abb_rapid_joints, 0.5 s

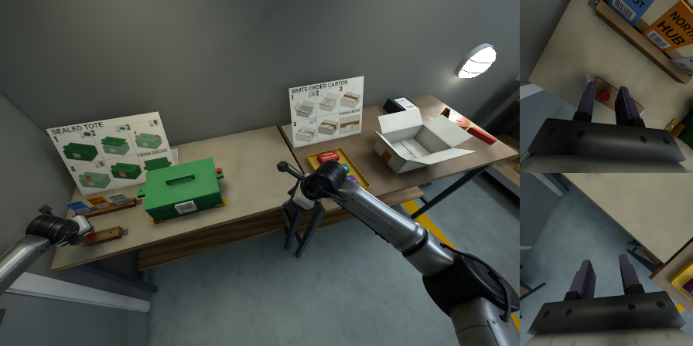R joints 62 25 -68 90 -108 74 -18, 571 -38 220, 11 41 -91, 97 -26 0, 40. L joints -5 65 -8 80 -134 57 54, 408 689 76, 27 32 -91, 78 -63 0, 33. Torso joints 491. Base. Camera 234 12 783, 60 10 -79, 16 -99 0
T_ROB_R: MoveAbsJ [62.0,25.3,-68.3,89.8,-107.8,74.1,-17.9], vmax, fine, tool0;
T_ROB_R: g_MoveTo 39.8;
T_ROB_L: MoveAbsJ [-4.8,65.1,-8.2,80.0,-133.6,57.1,53.8], vmax, fine, tool0;
T_ROB_L: g_MoveTo 32.6;
Set_torso [491.4];
Set_base [0.0,0.0,0.0];

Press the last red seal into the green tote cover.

T_ROB_L: MoveAbsJ [-1.9,62.1,-10.5,75.8,-135.3,55.6,51.8], vmax, fine, tool0;
